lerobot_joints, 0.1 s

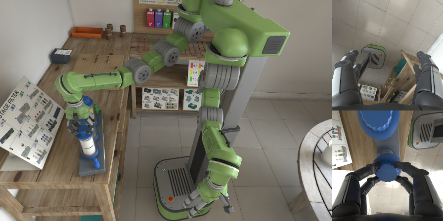R joints -28 57 7 42 51 -135 -96, 620 95 223, -1 0 -100, -100 9 1, 27, tips 19 -22 145, 18 21 145, -18 21 146, -18 -22 146. L joints 73 -43 96 65 106 164 -136, 180 511 221, 0 0 -100, 98 20 0, 126, tips 18 74 147, 18 -74 147, -18 -74 147, -18 74 147. Torso joints 831. Base. Camera 444 788 965, -21 -70 -68, -97 21 8
{"right_j1.pos": -28.3, "right_j2.pos": 57.3, "right_j3.pos": 7.2, "right_j4.pos": 41.5, "right_j5.pos": 50.6, "right_j6.pos": -135.1, "right_j7.pos": -96.1, "right_grip.pos": 21, "right_thumb_x.pos": 18.9, "right_thumb_y.pos": -21.7, "right_thumb_z.pos": 145.3, "right_index_x.pos": 18.4, "right_index_y.pos": 21.1, "right_index_z.pos": 145.5, "right_middle_x.pos": -18.4, "right_middle_y.pos": 20.9, "right_middle_z.pos": 145.6, "right_ring_x.pos": -18.4, "right_ring_y.pos": -22.1, "right_ring_z.pos": 145.5, "left_j1.pos": 72.7, "left_j2.pos": -43.4, "left_j3.pos": 96.5, "left_j4.pos": 64.9, "left_j5.pos": 106.1, "left_j6.pos": 163.8, "left_j7.pos": -135.5, "left_grip.pos": 100, "left_thumb_x.pos": 18.4, "left_thumb_y.pos": 74.0, "left_thumb_z.pos": 146.6, "left_index_x.pos": 18.4, "left_index_y.pos": -74.1, "left_index_z.pos": 146.5, "left_middle_x.pos": -18.4, "left_middle_y.pos": -74.1, "left_middle_z.pos": 146.5, "left_ring_x.pos": -18.4, "left_ring_y.pos": 74.1, "left_ring_z.pos": 146.5, "t1.pos": 831.1, "forward.pos": 0.0, "left.pos": 0.0, "turn_left.pos": 0.0}

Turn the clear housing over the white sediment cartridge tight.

{"right_j1.pos": -28.3, "right_j2.pos": 57.3, "right_j3.pos": 5.8, "right_j4.pos": 43.6, "right_j5.pos": 50.8, "right_j6.pos": -135.8, "right_j7.pos": -69.1, "right_grip.pos": 9, "right_thumb_x.pos": 18.2, "right_thumb_y.pos": 2.1, "right_thumb_z.pos": 135.0, "right_index_x.pos": 18.4, "right_index_y.pos": -13.4, "right_index_z.pos": 128.0, "right_middle_x.pos": -18.4, "right_middle_y.pos": -13.5, "right_middle_z.pos": 128.2, "right_ring_x.pos": -18.4, "right_ring_y.pos": 14.0, "right_ring_z.pos": 128.1, "left_j1.pos": 72.8, "left_j2.pos": -43.7, "left_j3.pos": 96.4, "left_j4.pos": 65.1, "left_j5.pos": 106.9, "left_j6.pos": 162.9, "left_j7.pos": -134.7, "left_grip.pos": 100, "left_thumb_x.pos": 18.4, "left_thumb_y.pos": 74.0, "left_thumb_z.pos": 146.6, "left_index_x.pos": 18.4, "left_index_y.pos": -74.1, "left_index_z.pos": 146.5, "left_middle_x.pos": -18.4, "left_middle_y.pos": -74.1, "left_middle_z.pos": 146.5, "left_ring_x.pos": -18.4, "left_ring_y.pos": 74.1, "left_ring_z.pos": 146.5, "t1.pos": 832.7, "forward.pos": 0.0, "left.pos": -0.2, "turn_left.pos": 0.0}
